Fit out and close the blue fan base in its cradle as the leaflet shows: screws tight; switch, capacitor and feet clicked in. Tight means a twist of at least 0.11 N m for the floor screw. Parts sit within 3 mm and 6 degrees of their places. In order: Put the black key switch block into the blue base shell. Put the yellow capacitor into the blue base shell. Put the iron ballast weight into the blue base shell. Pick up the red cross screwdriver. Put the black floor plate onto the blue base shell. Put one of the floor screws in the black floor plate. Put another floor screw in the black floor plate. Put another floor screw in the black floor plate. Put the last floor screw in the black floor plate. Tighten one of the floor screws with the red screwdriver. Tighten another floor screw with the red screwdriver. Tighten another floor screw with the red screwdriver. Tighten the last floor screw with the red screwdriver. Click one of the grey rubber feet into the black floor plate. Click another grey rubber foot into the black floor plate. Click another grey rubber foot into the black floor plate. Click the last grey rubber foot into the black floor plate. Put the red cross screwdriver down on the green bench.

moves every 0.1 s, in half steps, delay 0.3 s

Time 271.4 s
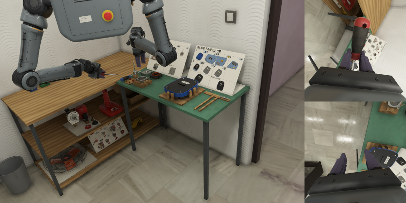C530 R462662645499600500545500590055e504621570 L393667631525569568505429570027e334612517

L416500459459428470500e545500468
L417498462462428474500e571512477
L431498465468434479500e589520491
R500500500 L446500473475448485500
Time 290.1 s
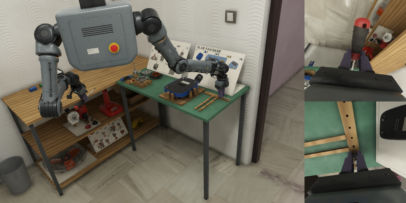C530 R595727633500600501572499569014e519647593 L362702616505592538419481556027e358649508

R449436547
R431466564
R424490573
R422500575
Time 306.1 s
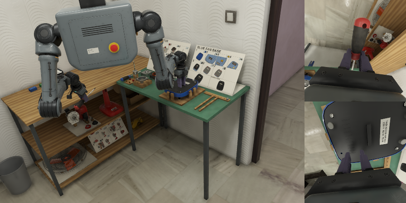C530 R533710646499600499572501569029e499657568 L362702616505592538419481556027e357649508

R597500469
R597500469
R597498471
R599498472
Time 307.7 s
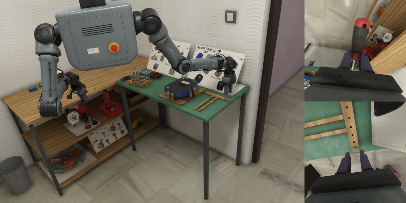C530 R604724624499600499572501570029e526644591 L362702616505592538419481556027e357649508

hold
hold
hold
hold
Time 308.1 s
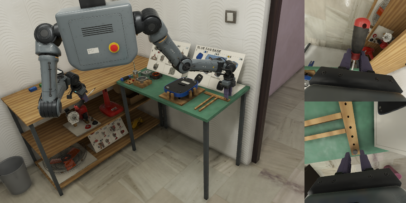C530 R604727624500600499572501569029e526644592 L362702616505592538419481556027e357649508

R500510500
R500520500502500498500
R500522500
R498518500
R500508502
hold
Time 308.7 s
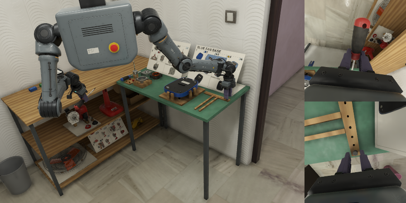C530 R604729624500600500572500569029e526644592 L362702616505592538419481556027e357649508

hold
R500500500500500500470
hold
hold
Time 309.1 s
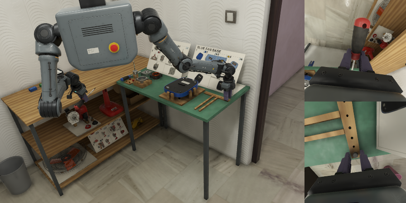C530 R604731624500600500572500569029e527643592 L362702616505592538419481556027e357649508

hold
hold
hold
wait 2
R500472500
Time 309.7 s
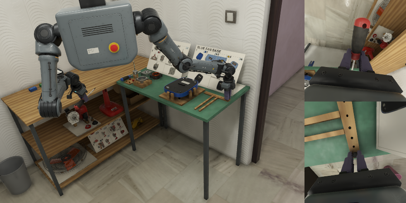C530 R604731624500600500572499569014e527643592 L362702616505592538419481556027e357649508

R500440500
R498416500
R492406499
R461416506
R428440513
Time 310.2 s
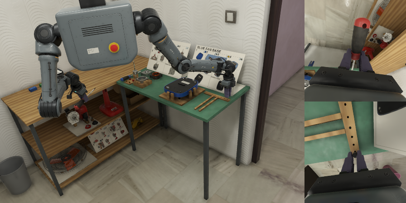C530 R604725624501600500572499569014e524645591 L362702616505592538419481556027e357649508

R400472516
R390492517
R390500517
R390502519
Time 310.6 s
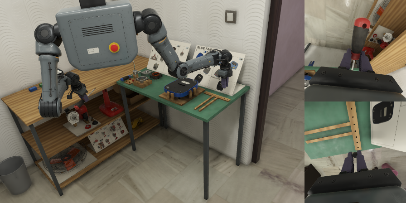C530 R593706626501600500572499569014e515652580 L362702616505592538419481556027e357649508

R388502519
R388502517
R390502517e464508456
R390502519500502502500
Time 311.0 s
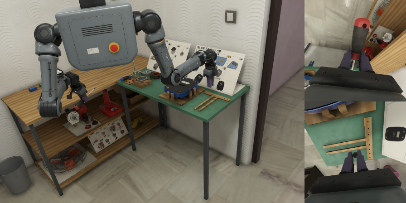C530 R569706630501600500572499569014e505656570 L362702616505592538419481556027e357649508

R390500519
R392500517500500502500
R396500518
R404502517
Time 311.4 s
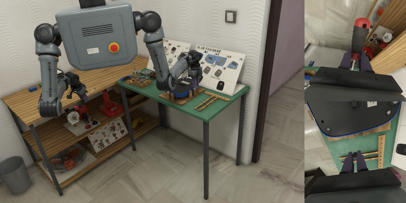C530 R548706634501600500572499569014e500657562 L362702616505592538419481556027e357649508

R431506511
R457510508
R481508504
R494502501
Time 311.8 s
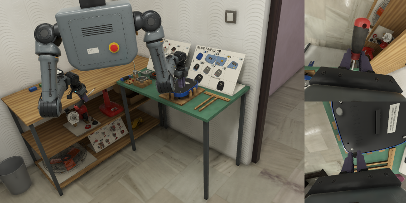C530 R523706638500600500572500569014e499657556 L362702616505592538419481556027e357649508

R500500500
hold
hold
hold
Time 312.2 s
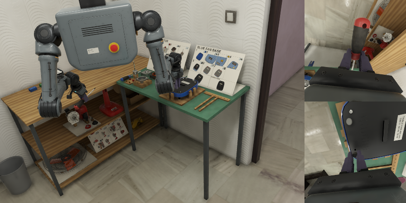C530 R519708639500600500572500569014e498657556 L362702616505592538419481556027e357649508

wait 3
R500502500
R500506500
R498510502
R498512502
R500512502
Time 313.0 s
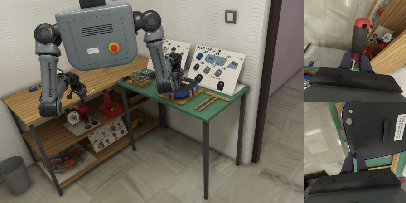C530 R519708639500600500572500569014e498657556 L362702616505592538419481556027e357649508

R500510502
R500510502
R500512500
R500512500
